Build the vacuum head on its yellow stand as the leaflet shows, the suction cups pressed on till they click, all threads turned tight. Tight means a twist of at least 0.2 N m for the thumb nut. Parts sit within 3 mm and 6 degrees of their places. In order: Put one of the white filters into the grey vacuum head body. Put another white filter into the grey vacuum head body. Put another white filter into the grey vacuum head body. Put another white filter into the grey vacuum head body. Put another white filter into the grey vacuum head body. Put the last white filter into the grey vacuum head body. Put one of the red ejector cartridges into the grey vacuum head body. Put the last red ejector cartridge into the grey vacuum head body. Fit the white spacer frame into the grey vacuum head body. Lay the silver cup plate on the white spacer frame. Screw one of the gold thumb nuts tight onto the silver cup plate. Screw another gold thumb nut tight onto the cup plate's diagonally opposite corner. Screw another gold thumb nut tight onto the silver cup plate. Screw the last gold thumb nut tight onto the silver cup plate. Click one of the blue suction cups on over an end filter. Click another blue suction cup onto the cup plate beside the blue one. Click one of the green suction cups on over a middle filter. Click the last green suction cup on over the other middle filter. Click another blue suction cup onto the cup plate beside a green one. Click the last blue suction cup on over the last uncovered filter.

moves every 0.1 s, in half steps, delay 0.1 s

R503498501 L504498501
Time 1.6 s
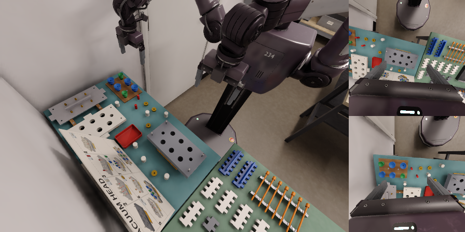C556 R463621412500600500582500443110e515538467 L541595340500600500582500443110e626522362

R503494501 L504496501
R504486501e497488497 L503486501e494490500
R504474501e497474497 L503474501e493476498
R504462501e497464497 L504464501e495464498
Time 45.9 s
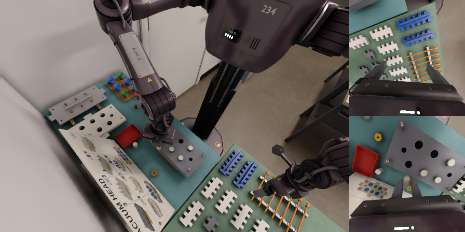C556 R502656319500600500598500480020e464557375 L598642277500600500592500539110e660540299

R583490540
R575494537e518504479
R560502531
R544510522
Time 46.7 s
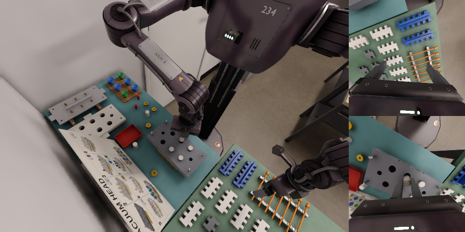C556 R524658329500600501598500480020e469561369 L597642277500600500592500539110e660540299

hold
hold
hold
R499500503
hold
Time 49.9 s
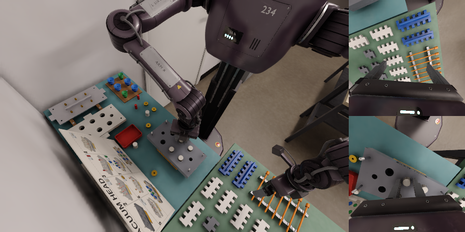C556 R524665330500600500598500480032e470565370 L597642277500600500592500539110e660540299

R456456548e454466544
R437478567e445476567
R426496578e443488584
R424498578e447486594
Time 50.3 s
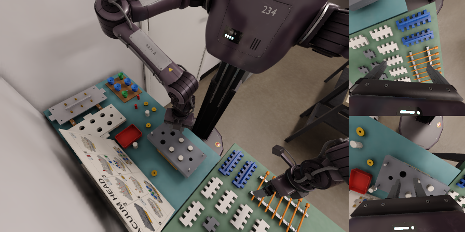C556 R515657339499600500598500480036e461559380 L598642277500600500592500539110e660540299

R425500580e456484597
R427500580
R426506578
R426512578
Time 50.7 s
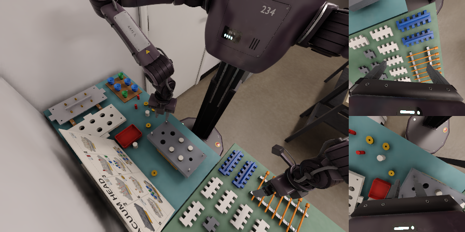C556 R499657356500600500598500480036e450556402 L597642277500600500592500539110e660541299

R430522572
R440536564
R458546547
R475550526e502508510
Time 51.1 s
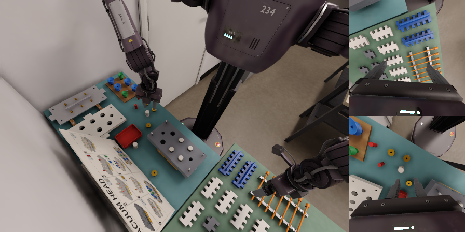C556 R482663373500600500598500480036e448556428 L597642277500600500592500539110e660540299

R489542510
R499528503
R503514501
hold
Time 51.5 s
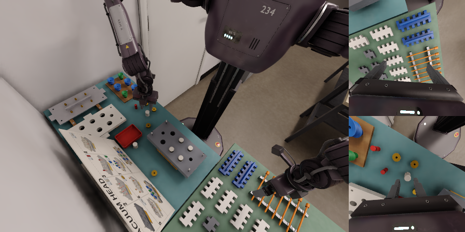C556 R480671375500600500598500480036e449557426 L597642277500600500592500539110e660540299

hold
hold
hold
hold
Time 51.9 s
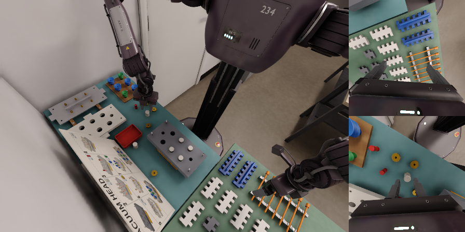C556 R480672375500600500598500480036e449558426 L597642277500600500592500539110e660540299

hold
R502500499
hold
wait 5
R501508502
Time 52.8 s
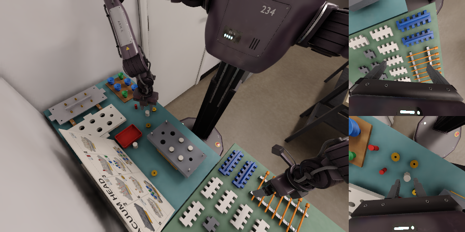C556 R480672374500600500598500480036e449558426 L597642277500600500592500539110e660540299

R501518502
R501526502
R501528502
R501522504
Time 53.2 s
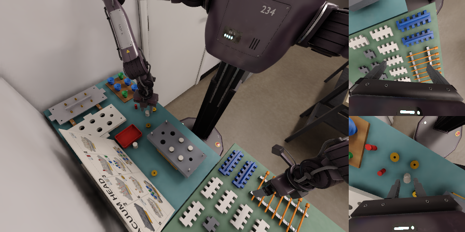C556 R480676374500600500598500480036e449559424 L597642277500600500592500539110e660540299

R501514504
R501506502
hold
hold
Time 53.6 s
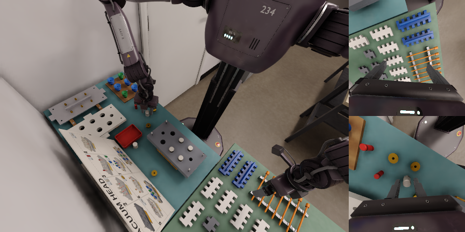C556 R480679375500600500598500480036e449561423 L597642277500600500592500539110e660540299

R501500502500500500464
hold
hold
R501498502
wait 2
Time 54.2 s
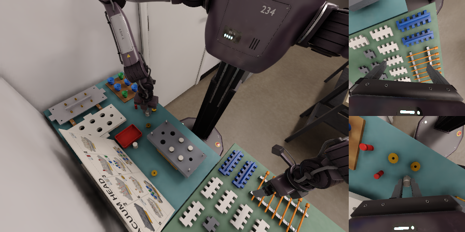C556 R480679375500600500598500480021e449561423 L597642277500600500592500539110e660540299

R501498502
R501486502
R502472499
R506452487
R515436471e498480482
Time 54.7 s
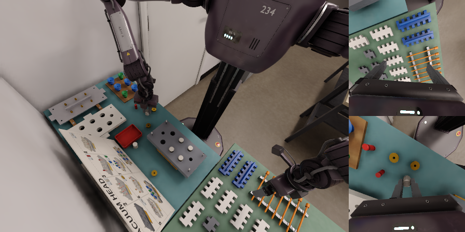C556 R480676374500600500598500480020e449560424 L597642277500600500592500539110e660540299

R528440447e498484448
R539454424e502492416
R543466414e509498401 L502500499500498500500
R546470411e516498398
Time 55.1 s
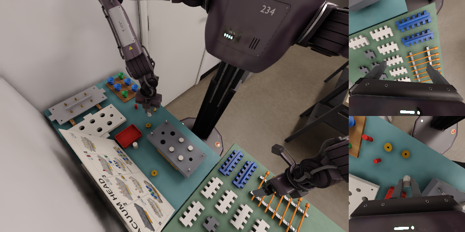C556 R486664363500600500598500480020e448557415 L597642277500600500592500539110e660540299

R546472411 L501498504
R543474414
R542476421
R538478429
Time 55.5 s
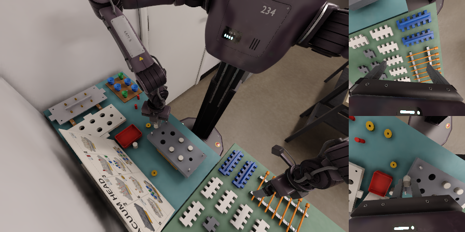C556 R496658343500600500598500480020e453557394 L597642277500600500592500540110e660540299

R530488440
R522500454e526500454
R514512474
R505516490
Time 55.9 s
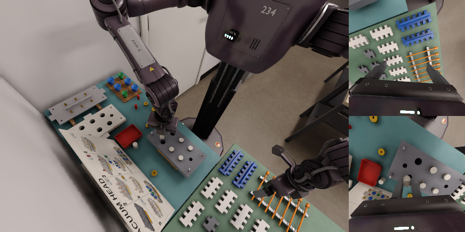C556 R503656329500600500598500480020e460557381 L598642277500600500592500540110e661541300

R500518500
R499514504
R499508504
hold
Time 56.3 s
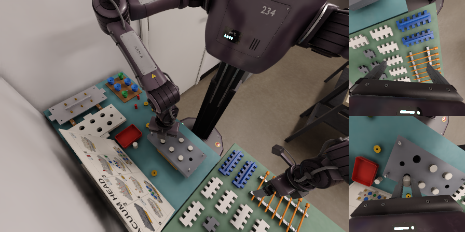C556 R503660328500600500598500480020e461559379 L597642277500600500592500540110e661541300

hold
hold
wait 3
R498498505
hold
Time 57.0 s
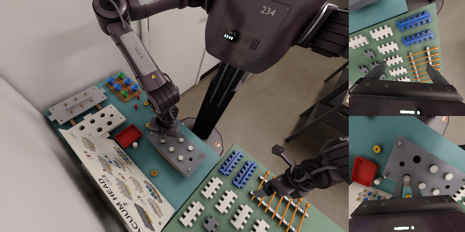C556 R504660328500600500598500480020e461559379 L597642277500600500592500540110e661541300

hold
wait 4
R501502502
R501506502
R501508502
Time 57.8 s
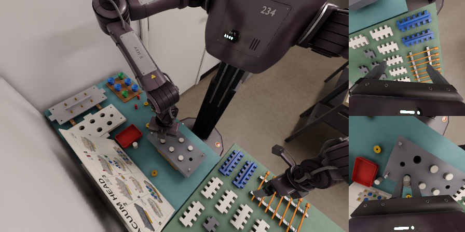C556 R503660328500600500598500480020e461559379 L597642277500600500592500540110e661541300

R501508502
R501510502
R499510504
R499510504
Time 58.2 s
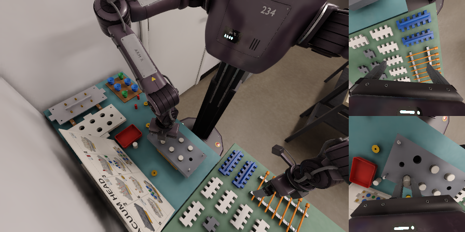C556 R504663327500600500598500480020e462561379 L597642277500600500592500540110e661541300

R499510503
R501510502
R501508502
R499508504
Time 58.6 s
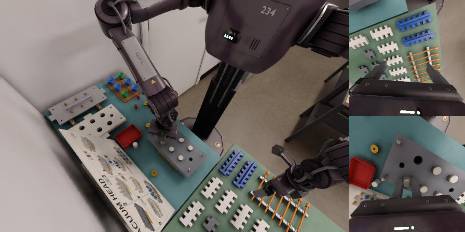C556 R504665327500600500598500480020e462562378 L597642277500600500592500540110e661541300

R499508504
R499506503
hold
hold
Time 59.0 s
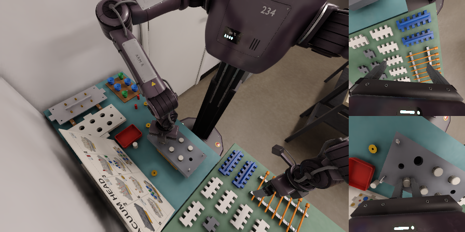C556 R504667328500600500598500480020e462563378 L597642277500600500592500540110e661541300

hold
R499500503499500498512
hold
hold
hold
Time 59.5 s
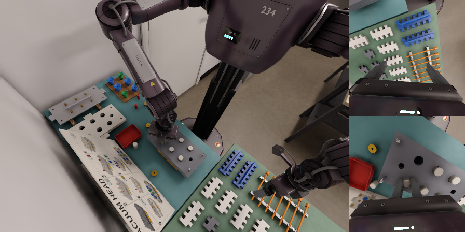C556 R503667328500600500598500480020e462563379 L597642277500600500592500540110e661541300

hold
R501498504
R501492504
R499480503
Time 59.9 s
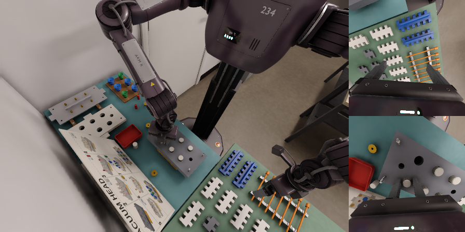C556 R504667328500600500598500480032e462563379 L597642277500600500592500540110e661541300

R492468503500496500504
R478458504500488500500e491470505
R454468502500472500500e486466514
R429492502500452500500e484476521
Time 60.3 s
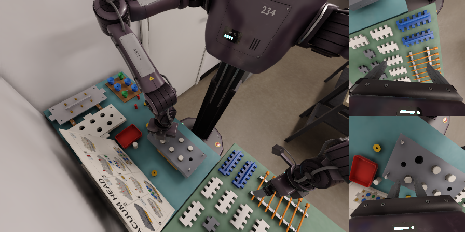C556 R502661328500600500599500484036e460559380 L597642277500600500592500540110e661541300

R411514502500438500500e485482523
R405522502500434500500
R413522502500436500500
R430522502498442501500
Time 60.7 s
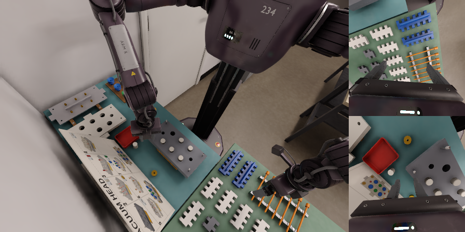C556 R484662327500600500596500526036e457554385 L597642277500600500592500540110e660540299

R450526503498458501500
R467532503500480500500
R484530502
R494524502
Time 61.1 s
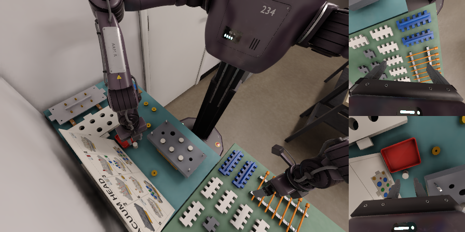C556 R472668327501600500584499555036e456555386 L597642277500600500592500540110e661540300

R498512501499500503500
hold
R501498504
hold
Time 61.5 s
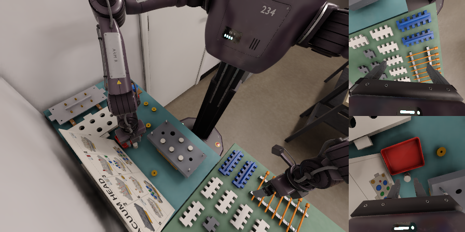C556 R471672327500600500583500555036e457557385 L597642277500600500592500540110e661540300

hold
hold
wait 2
R501508502
R501518502
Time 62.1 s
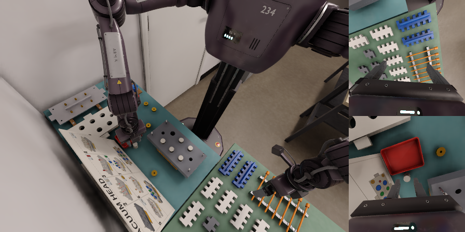C556 R471672327500600500584500555036e457557385 L597642277500600500592500540110e661540300

R501526502
R501530502e512514485
R501524502
R501512502
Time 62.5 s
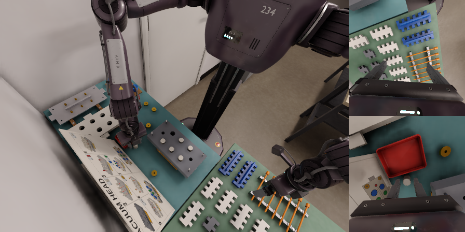C556 R471678327500600500584500555036e459560383 L597642277500600500592500540110e661540300

R501506502
hold
hold
R499498503500500500464
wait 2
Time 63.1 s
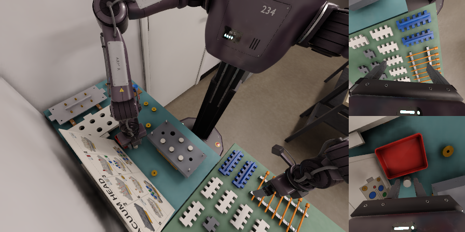C556 R471679327500600500584500555036e459561383 L597642277500600500592500540110e661540300

hold
hold
hold
hold
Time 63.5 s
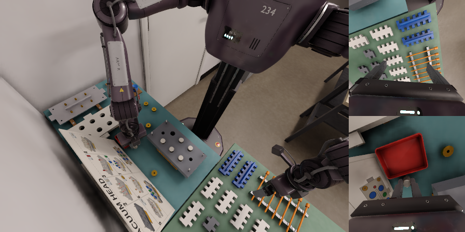C556 R471679327500600500584500555021e459561383 L597642277500600500592500540110e661540300

hold
R501496504
R501488504
R501474502
R503450501
R506430504
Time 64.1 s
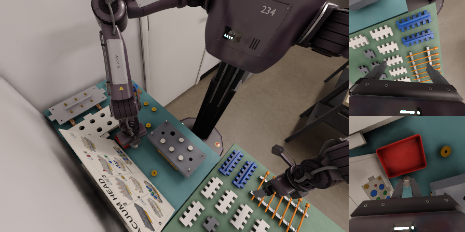C556 R471677327500600500584500555020e458559384 L597642277500600500592500540110e661540300

R516416509
R530412513e489454517
R548422516e494456506
R567436520 L501498502
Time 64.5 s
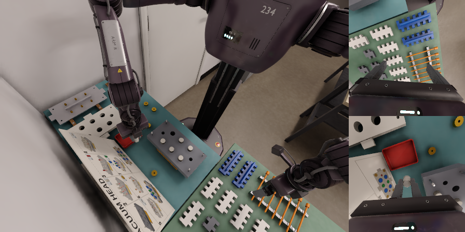C556 R475659328500600500584501555020e455550388 L597642277500600500592500540110e661540300

R581458524
R590478525
R593492528
R593502528
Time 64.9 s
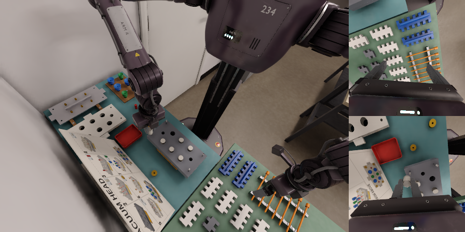C556 R492650333499600500584501555020e455546387 L597642277500600500592500540110e660540299

R584512525499500498500e521514463
R571518521
R550526516
R532532512
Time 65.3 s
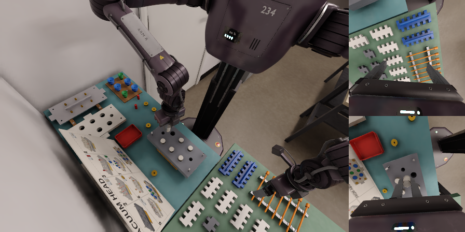C556 R510652338500600500584500555020e460549380 L598642277500600500592500540110e661541300

R516530509
R504522505
R499516503
R499512503
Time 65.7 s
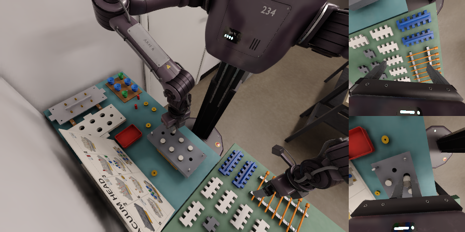C556 R515659339500600500584500555020e462554377 L597642277500600500592500540110e660541299

R501506502
hold
R499500503
hold
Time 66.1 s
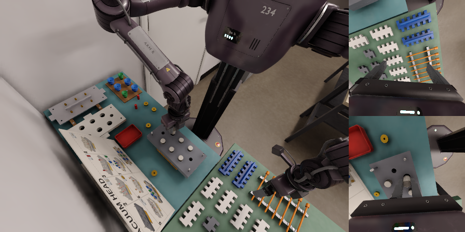C556 R515660339500600500584500555020e462555377 L597642277500600500592500540110e661541300

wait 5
R499500504
R499504504
R499508504
R501510502
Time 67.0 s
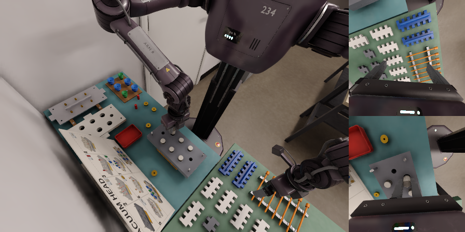C556 R515661339500600500584500555020e462555377 L597642277500600500592500540110e660541300

R501510502
R499510503
R499510503
R499510503
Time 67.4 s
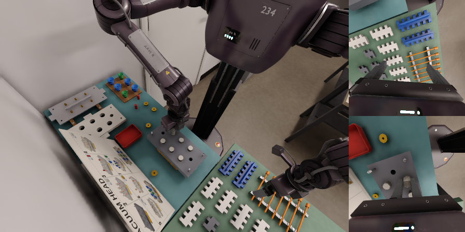C556 R515663339500600500584500555020e462557377 L597642277500600500592500540110e660541300

R501510504
R501510504
R499508503
R499508503
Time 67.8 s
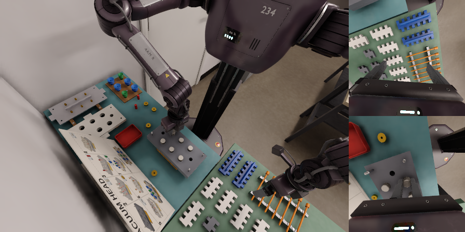C556 R515665339500600500584500555020e463558377 L597642277500600500592500540110e660541300

R499506503
R501502502
hold
hold
hold
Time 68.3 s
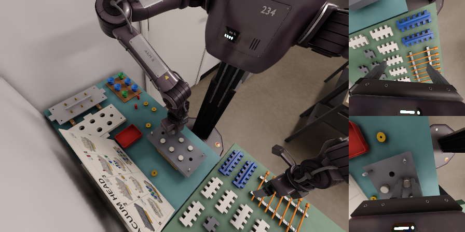C556 R515667339500600500584500555020e463559376 L597642277500600500592500540110e660541300

R499500503500500500512
hold
hold
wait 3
R501492504
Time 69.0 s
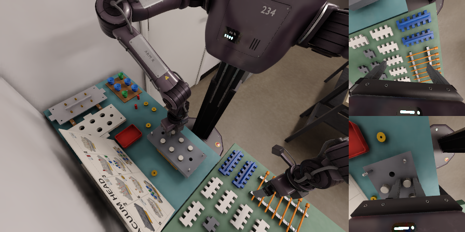C556 R514667339500600500584500555032e463559376 L597642277500600500592500540110e660541299

R501480504e499486498
R493464509500500500496e492476507
R478450521e479466525
R459456538e465466549
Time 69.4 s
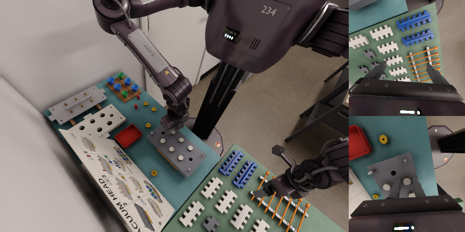C556 R513660341500600500584500555032e461554379 L598642277500600500592500540110e660540299

R438476557e456476573
R427494569e454484589
R424500572e460486595
R425498570e470490600
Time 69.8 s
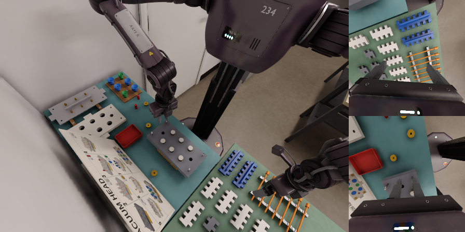C556 R498657354500600500584500555028e451550398 L597642277500600500592500540110e660540299

R425498570e477492606
R427502569e486506614
R425502570
R425508570
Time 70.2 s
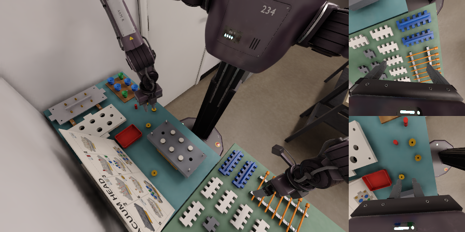C556 R483657367500600500584500555028e448549417 L597642277500600500592500540110e660540299

R426514567e514514603
R431526563e517516583
R443538555e513506548
R462544535e505506519
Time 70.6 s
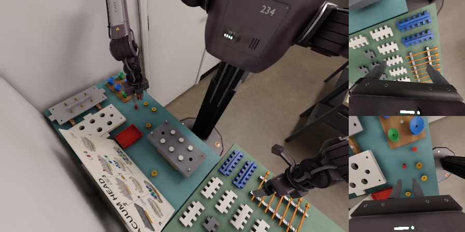C556 R468662381500600500584500555028e450552440 L597642278500600500592500540110e660541299

R481546518e500514500
R495538508
R501526504
R503512501
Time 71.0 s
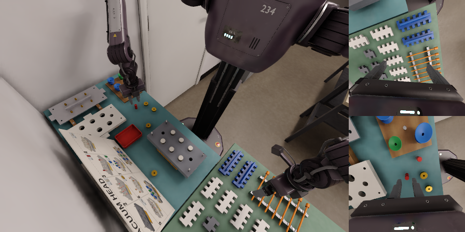C556 R463671385500600500584499555028e451554442 L597642277500600500592500540110e660540299

hold
R501500502
hold
hold
